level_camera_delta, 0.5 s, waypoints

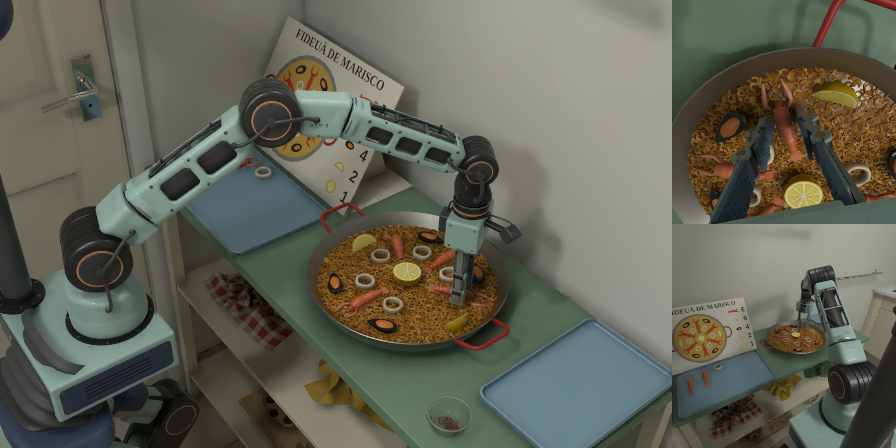R 234 1076 1193, 1 100 0, -40 0 -92, 34. Base. Camera 1898, 0 61 79, 100 0 0

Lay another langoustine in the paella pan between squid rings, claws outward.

R468446532500497500501 B500500500
